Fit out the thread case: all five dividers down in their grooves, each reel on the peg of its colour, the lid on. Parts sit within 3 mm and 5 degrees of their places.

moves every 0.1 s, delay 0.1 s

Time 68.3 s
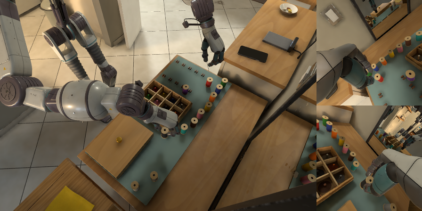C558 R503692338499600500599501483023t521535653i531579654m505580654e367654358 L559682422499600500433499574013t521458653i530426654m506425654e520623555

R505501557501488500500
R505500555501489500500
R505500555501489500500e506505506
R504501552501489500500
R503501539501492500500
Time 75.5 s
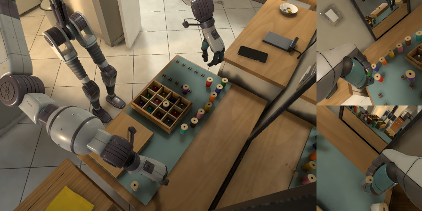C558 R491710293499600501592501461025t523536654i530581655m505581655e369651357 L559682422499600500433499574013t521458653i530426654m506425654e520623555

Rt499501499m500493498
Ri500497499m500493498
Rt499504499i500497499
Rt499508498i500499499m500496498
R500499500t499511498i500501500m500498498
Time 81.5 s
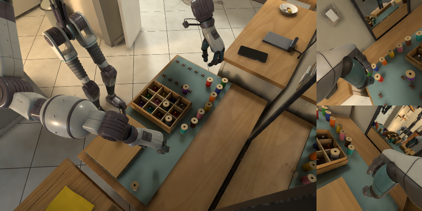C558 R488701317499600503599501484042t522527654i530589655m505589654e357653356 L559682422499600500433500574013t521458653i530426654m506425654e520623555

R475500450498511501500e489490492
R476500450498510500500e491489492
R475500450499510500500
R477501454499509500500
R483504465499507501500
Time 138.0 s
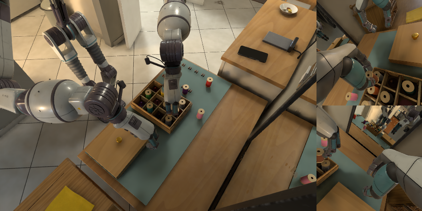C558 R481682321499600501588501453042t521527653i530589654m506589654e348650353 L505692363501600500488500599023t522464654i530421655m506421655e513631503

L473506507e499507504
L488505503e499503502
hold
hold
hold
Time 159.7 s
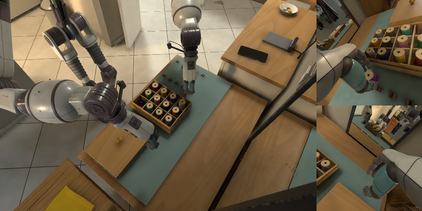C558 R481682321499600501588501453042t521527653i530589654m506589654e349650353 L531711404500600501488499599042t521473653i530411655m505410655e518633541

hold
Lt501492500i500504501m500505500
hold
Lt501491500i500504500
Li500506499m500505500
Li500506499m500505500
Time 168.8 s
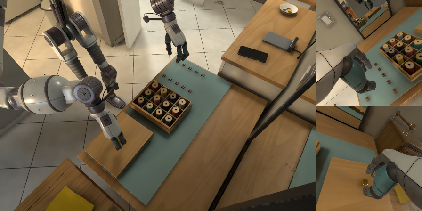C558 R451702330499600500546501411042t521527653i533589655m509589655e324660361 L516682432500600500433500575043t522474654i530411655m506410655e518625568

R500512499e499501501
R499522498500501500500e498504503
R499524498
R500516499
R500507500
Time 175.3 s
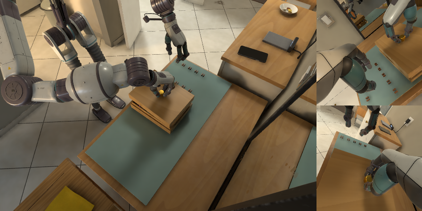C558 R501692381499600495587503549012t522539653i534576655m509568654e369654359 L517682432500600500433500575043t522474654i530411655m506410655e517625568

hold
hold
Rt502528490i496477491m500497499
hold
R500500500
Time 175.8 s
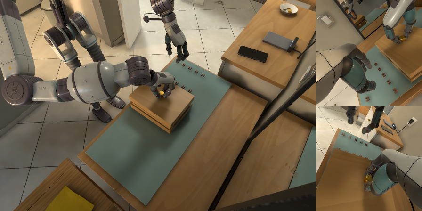C558 R501693381499600492586505550012t522539653i534576655m509568654e370654359 L516682432500600500433500575043t522474654i530411655m506410655e517625568

R499501499500499500500
R499502499
R499503499
R499504500
R499505500
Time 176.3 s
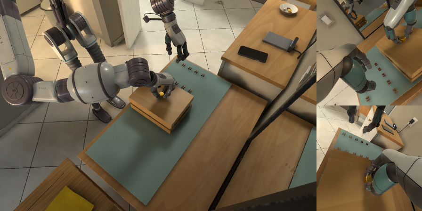C558 R501695380499600492586505551012t522539653i534576655m509568654e370655360 L516682432500600500433500575043t522474654i530411655m506410655e517625568

R500506500
R500506500
R500507500i495476490m500498499
R500507500
R500508501i496477491m500498500
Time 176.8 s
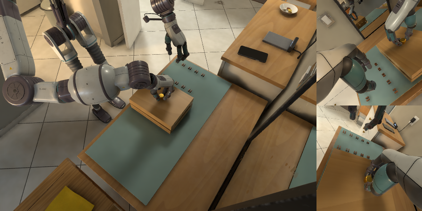C558 R501698380499600492586505551012t522539653i534576655m509568654e369656360 L517682432500600500433500575043t522474654i530411655m506410655e517625568

R499508500
R499505500
R500502500i495476490
R500500500
hold
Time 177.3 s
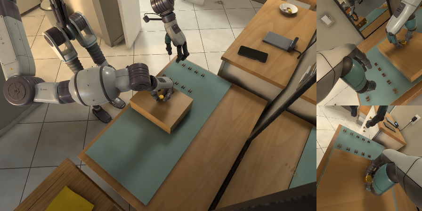C558 R501701380499600492586505551012t522539653i534576655m508568654e369657361 L516682433500600500433500575043t522474654i530411655m506410655e517625568

hold
Rt501514496i498487496m500499500
Rt500501500i501500500m500499500
R500499499t500499500i500501500m500501500
hold
R500499500t500499500i499500500m500502500
R500497500m500502500
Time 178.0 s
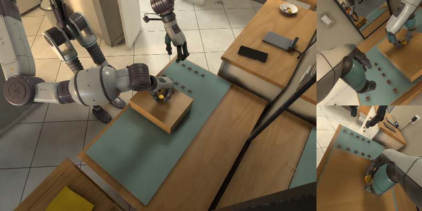C558 R501701380499600492586505551016t522537653i534579656m508569654e369657361 L516682432500600500433500575043t522474654i530411655m506410655e517625568

R500491500t500495500i499504499m500506500
R499484500t500492500i499507499m500514500
R498472500t500490500i499509498m500516500
R496464498t500490500i500509499m501515500
R488458492t500492500i500507500m501510500
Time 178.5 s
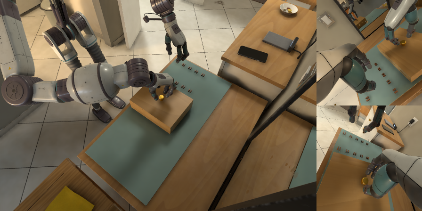C558 R500693380499600492586505551037t521528653i533587654m508585654e369655360 L516682432500600500433500575043t522474654i530411655m506410655e517625568

R477460486500500500500
R468463482t500499500e472481482
R465467481
R472475484
R482486490
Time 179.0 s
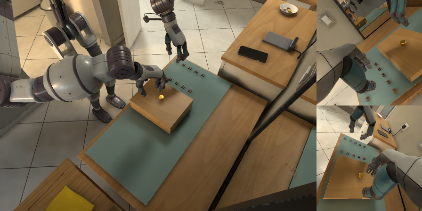C558 R487673373500600491586504551049t521523653i533592655m509592654e360646352 L516682432500600500433500575043t522474654i530411655m506410655e517625568

R493495495
hold
R500500500
hold
hold
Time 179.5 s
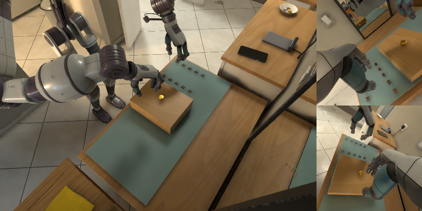C558 R484671371499600492586505551048t521523653i533592655m509592654e356644350 L517682433500600500433500575043t522474654i530411655m506410655e517625568

hold
hold
hold
hold
hold
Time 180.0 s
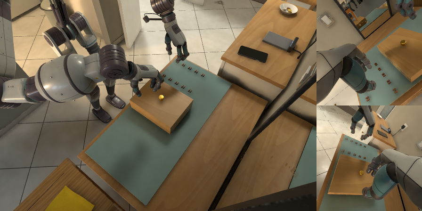C558 R484671371499600492586505551048t521523653i533592655m509592654e356644350 L517682433500600500433500575043t522474654i530411655m506410655e517625568

hold
hold
hold
hold
hold
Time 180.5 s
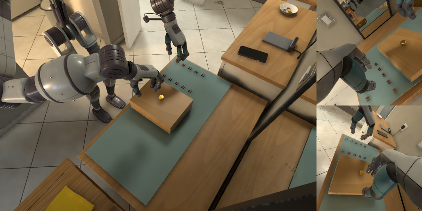C558 R484671371499600492586505551048t521523653i533592655m509592654e356644350 L516682432500600500433500575043t522474654i530411655m506410655e517625568

done
